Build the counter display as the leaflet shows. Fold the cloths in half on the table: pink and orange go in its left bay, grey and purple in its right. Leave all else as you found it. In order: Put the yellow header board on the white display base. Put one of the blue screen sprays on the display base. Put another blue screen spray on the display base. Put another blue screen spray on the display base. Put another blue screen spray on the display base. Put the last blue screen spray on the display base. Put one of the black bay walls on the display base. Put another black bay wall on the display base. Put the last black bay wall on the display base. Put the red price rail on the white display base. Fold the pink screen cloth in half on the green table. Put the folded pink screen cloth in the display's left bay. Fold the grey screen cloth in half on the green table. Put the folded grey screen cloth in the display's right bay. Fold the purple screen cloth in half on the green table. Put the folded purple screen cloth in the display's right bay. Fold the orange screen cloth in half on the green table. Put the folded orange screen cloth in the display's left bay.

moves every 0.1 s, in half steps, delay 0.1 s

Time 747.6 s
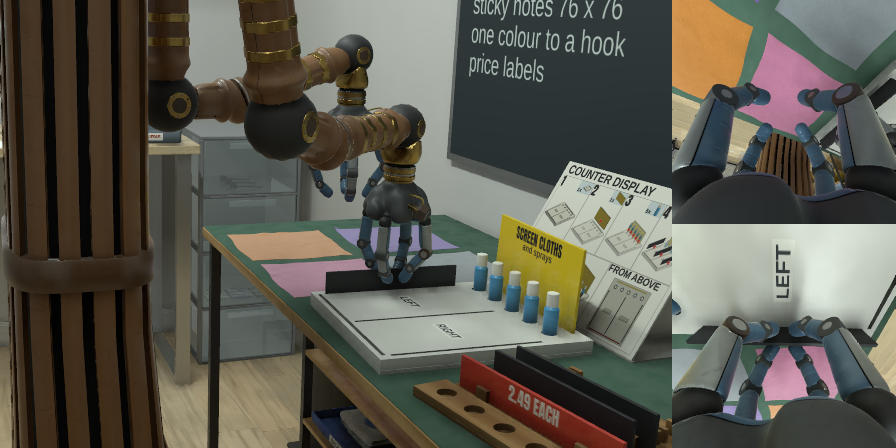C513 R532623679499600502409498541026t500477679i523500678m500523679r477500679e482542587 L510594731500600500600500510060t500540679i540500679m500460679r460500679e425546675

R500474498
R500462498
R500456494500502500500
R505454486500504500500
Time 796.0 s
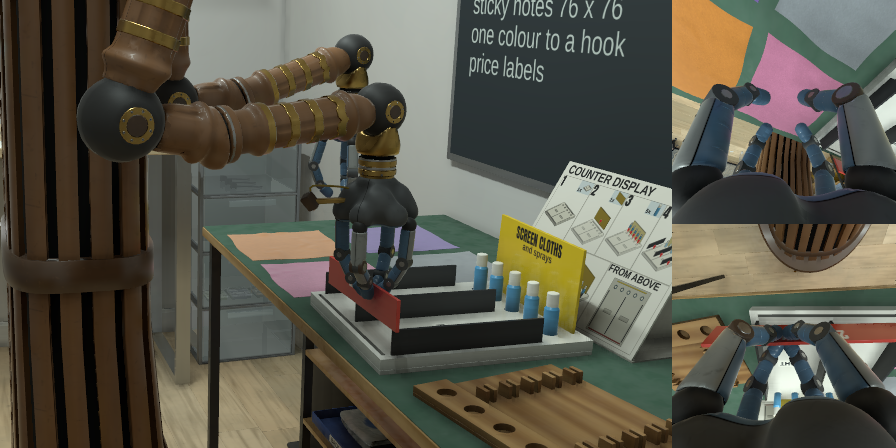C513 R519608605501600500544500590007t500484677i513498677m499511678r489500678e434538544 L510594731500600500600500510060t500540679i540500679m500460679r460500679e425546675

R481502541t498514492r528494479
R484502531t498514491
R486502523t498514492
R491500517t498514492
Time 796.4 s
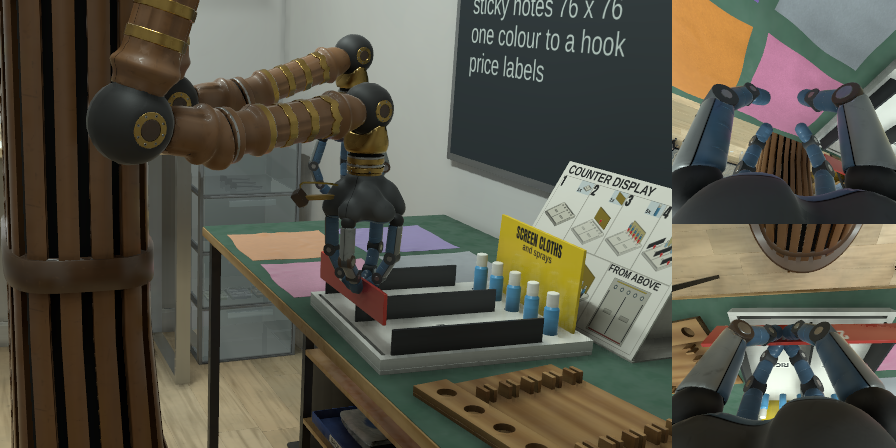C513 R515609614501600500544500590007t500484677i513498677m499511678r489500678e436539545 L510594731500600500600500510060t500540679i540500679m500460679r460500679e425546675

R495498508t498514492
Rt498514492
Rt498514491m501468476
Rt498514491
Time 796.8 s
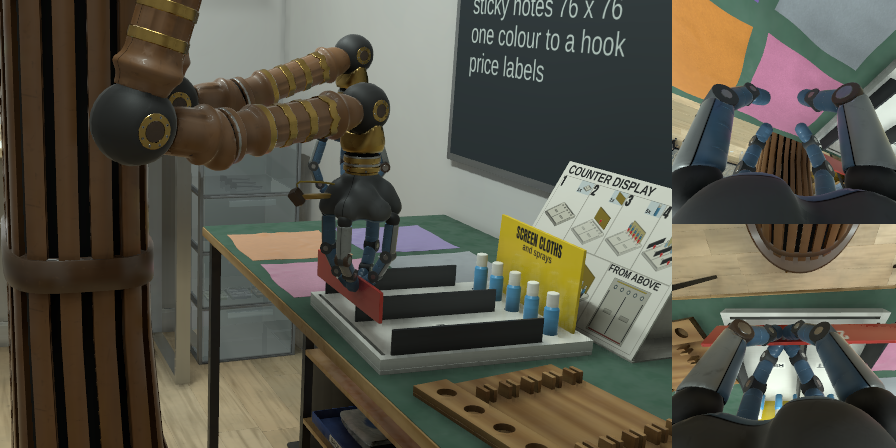C513 R514610617501600500544499590007t500484677i513498677m499511678r489500678e437540546 L510594731500600500600500510060t500540679i540500679m500460679r460500679e425546675

Rt498514491
Rt497514492
Rt497514492
Rt497514492
Rt497514492
Rt497514492
R498500498t497514492r529494479
Rt497514492
Rt497514492
Rt497514492
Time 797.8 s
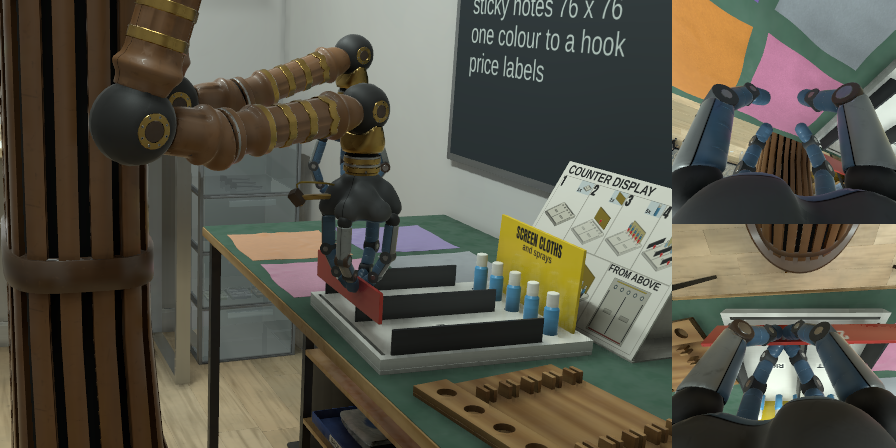C513 R514610617501600500544499590007t500484678i513498677m499511678r489500678e437540546 L510594731500600500600500510060t500540679i540500679m500460679r460500679e425546675

Rt497514491
Rt497514491
R500500498t497514491i483515488m501468475
R500504498502500500500t497514492
R500508498504498500500t497514492
R500510498t497514492i483515489
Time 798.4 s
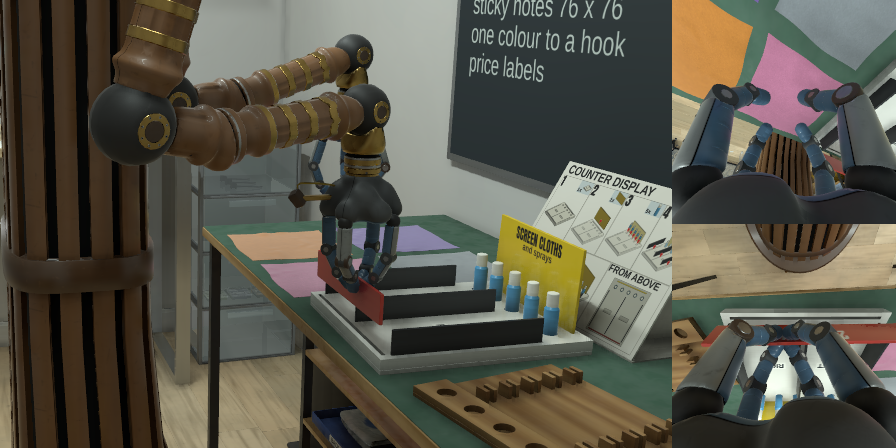C513 R514610617501600501543499590006t500484677i513498677m499511678r489500678e437540546 L510594731500600500600500510060t500540679i540500679m500460679r460500679e425546675

R502514496504500500500t497514492
R504518496506500500500t497514492r529493478
R504522498504498500500t497514492
R502522500t497514492
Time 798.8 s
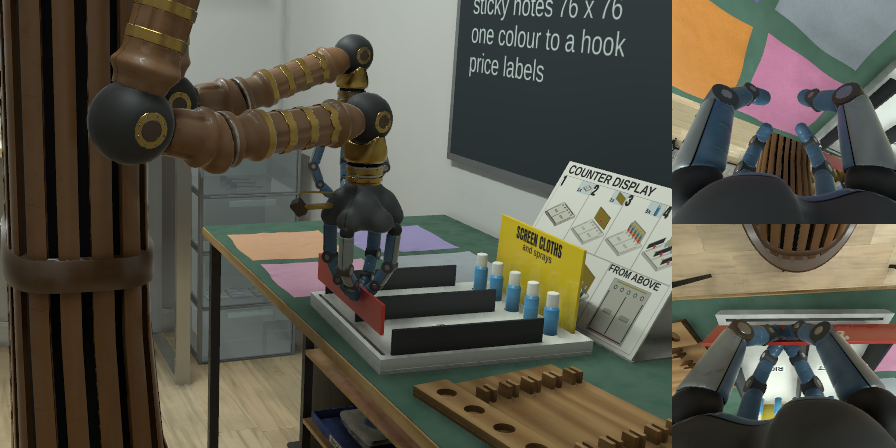C513 R515614617500600504543496590007t500484677i513498677m499510678r489500678e436539545 L510594731500600500600500510060t500540679i540500679m500460679r460500679e425546675

R502518498502500500500t497514492
R500516498t497514492
R500512500t497514492m502468475
R500508500t497514492
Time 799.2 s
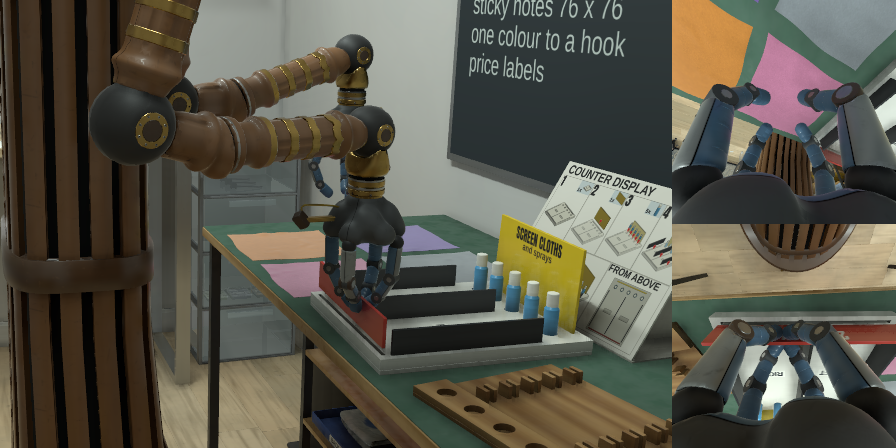C513 R515618617500600505542496591007t500484678i513497677m499510678r489500678e437539546 L510594731500600500600500510060t500540679i540500679m500460679r460500679e425546675

R500506498t497514492
R498502498t497514492
Rt496514492
Rt496514492
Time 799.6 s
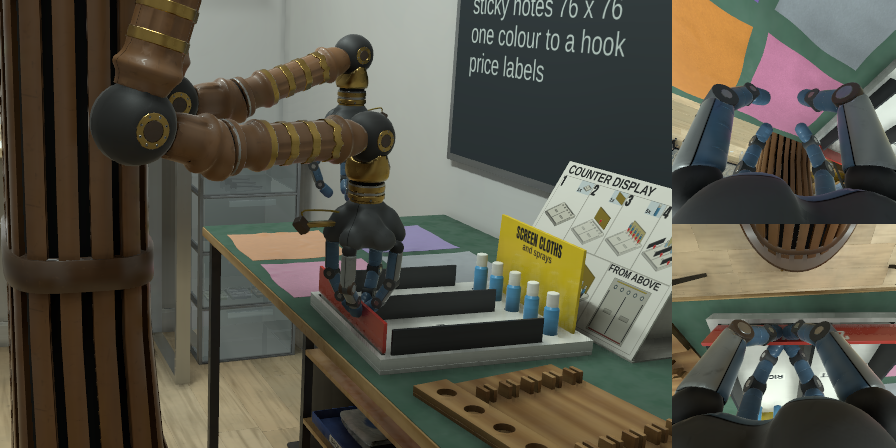C513 R516620617500600505542496591007t500484678i513497677m499510678r489500678e437540546 L510594731500600500600500510060t500540679i540500679m500460679r460500679e425546675

Rt496514492
Rt496514492i484515490m502467475
Rt496514492
Rt496514492
Rt496514492
Rt496514492
Rt496514492
R500500500t496514492
R498500502498500500500t496514492
R498500502t496514492
Rt496514492
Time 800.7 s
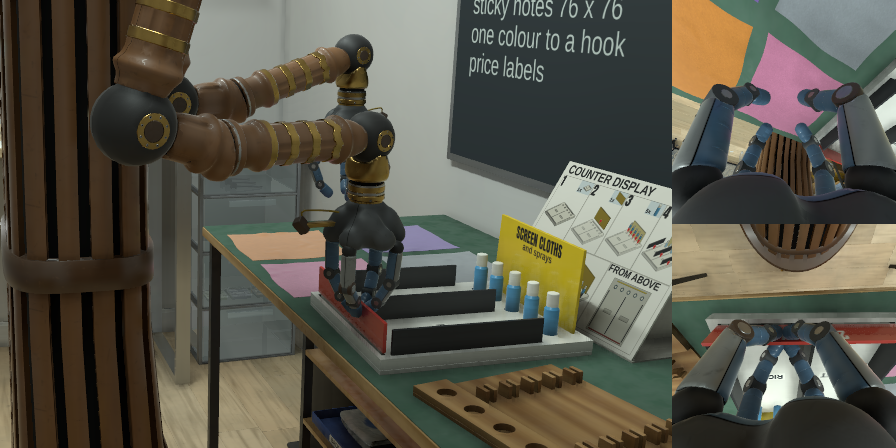C513 R516620617500600504542496591007t500484678i513497677m499510678r489500678e437540546 L510594731500600500600500510060t500540679i540500679m500460679r460500679e425546675

Rt496514492r529493478
Rt496514492
Rt496514492
Rt496514492
Rt496514492
Rt496514492
Rt496514492
Rt496514492
Rt496514492
R498498500t496514492m501467474
R498498500500502500500t496514492
Rt496514492r529492478
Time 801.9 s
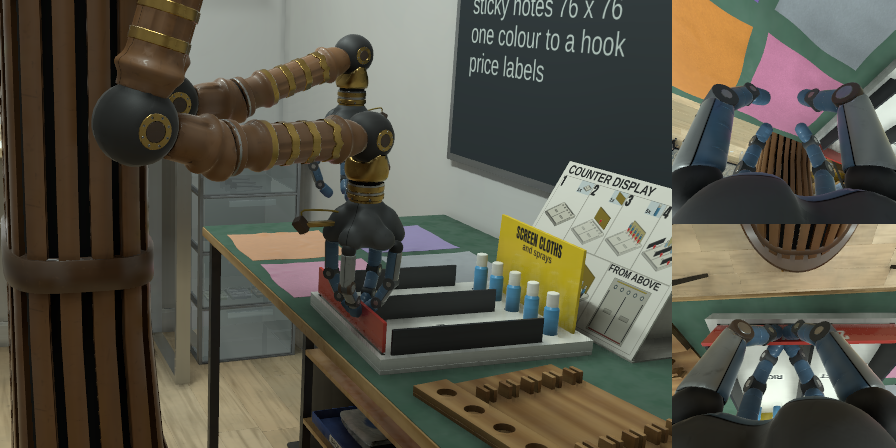C513 R515620617500600504542496590007t500484678i513497677m499510678r489500678e438540546 L510594731500600500600500510060t500540679i540500679m500460679r460500679e425546675

R498500500t496514492
Rt496514492
R498500498t496514492
R498502498t496514492
R498504498t496514492
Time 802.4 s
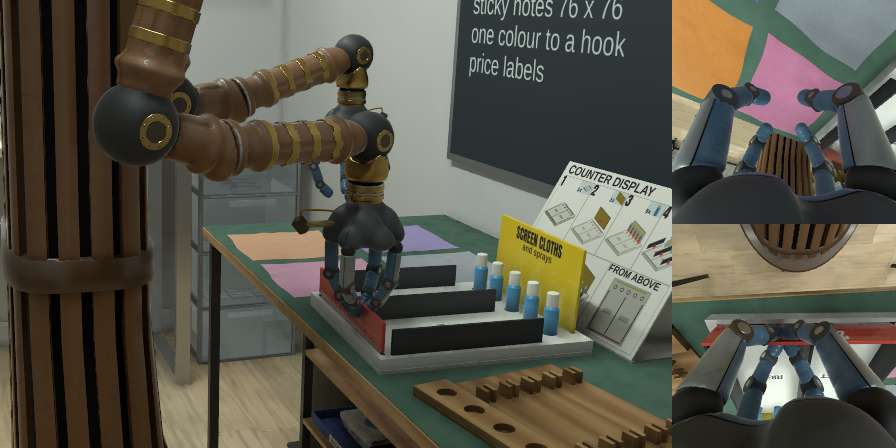C513 R515621617500600504543497590007t500484678i513497677m499510678r489500678e438540546 L510594731500600500600500510060t500540679i540500679m500460679r460500679e425546675

R498504500t496514492
R500504500t496514492
R498504498t496514492
Rt496514492
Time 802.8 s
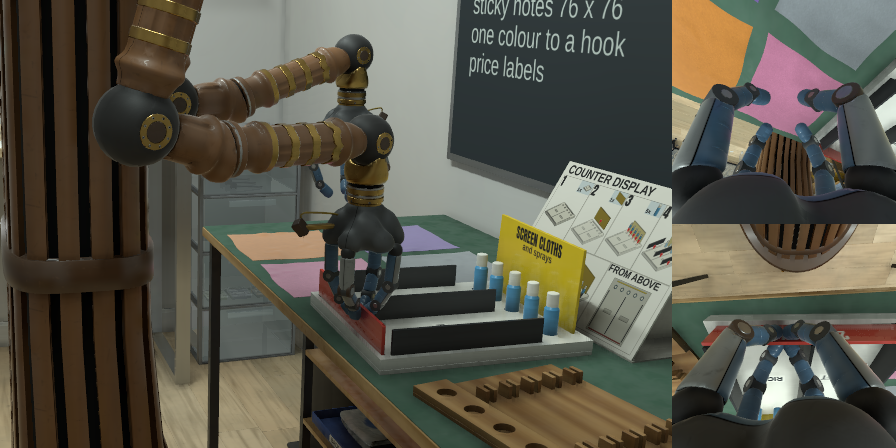C513 R515622618500600504543497590006t500484678i513497677m499510678r489500678e438540546 L510594731500600500600500510060t500540679i540500679m500460679r460500679e425546675

Rt496514492
Rt496514492
Rt496514492
R498502498498502500500t496514492
R498508498t496514491r530492477
R498510498t496514491
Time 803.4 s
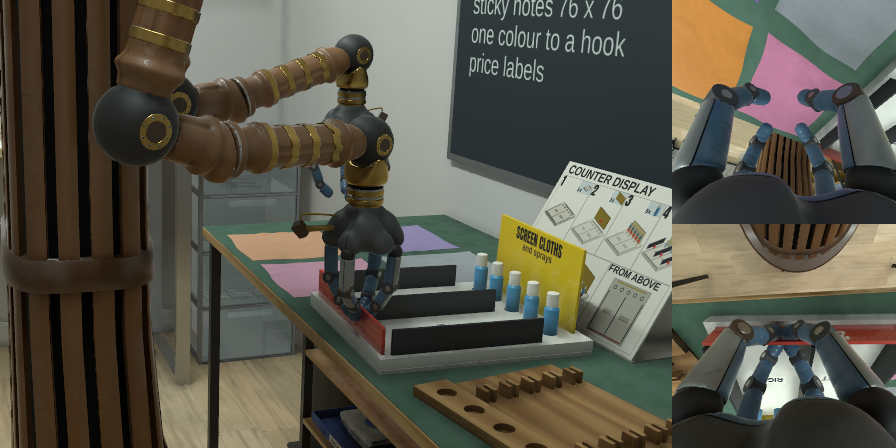C513 R515622617500600503544497590006t500484678i513497677m499510678r489500678e438540546 L510594731500600500600500510060t500540679i540500679m500460679r460500679e425546675

Rt496514491
R498500500498500500500t496514491
R498500500t496514492
R498502500t496514492
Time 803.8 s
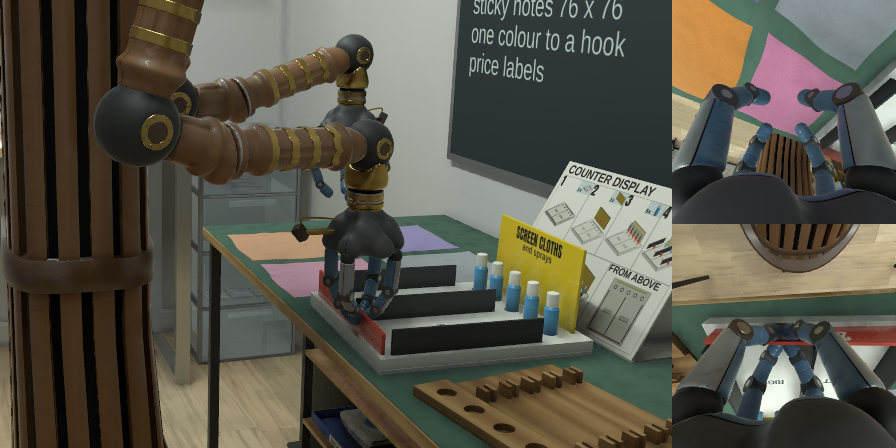C513 R515624617500600503544498590006t500484677i513497677m499510677r489499678e438540547 L510594731500600500600500510060t500540679i540500679m500460679r460500679e425546675

R498502500498502498500t496515492
R498502500t496515491
Rt496515491
Rt496515491
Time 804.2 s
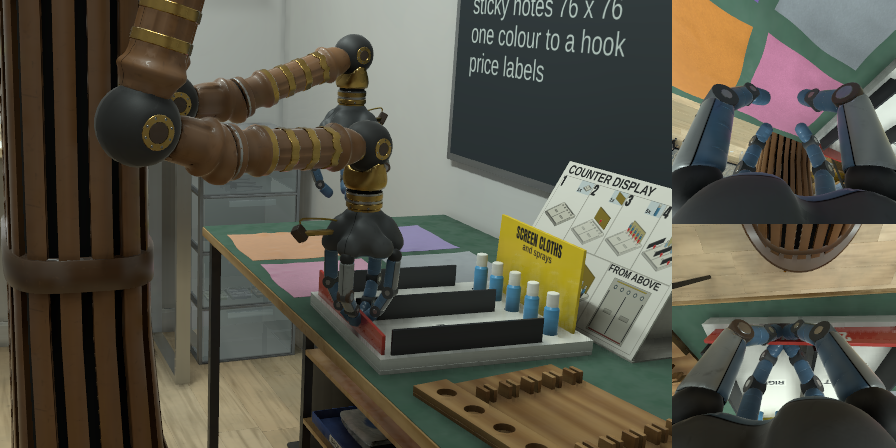C513 R515624617501600502544498590006t500483678i513497677m499510677r489499678e438540547 L510594731500600500600500510060t500540679i540500679m500460679r460500679e425546675

Rt496515491
Rt496515491
Rt496515491
Rt496515491
R498498500t496515491
R498494500498500500500t496515491
R498492500496500500500t496515491
R498492500t496515491
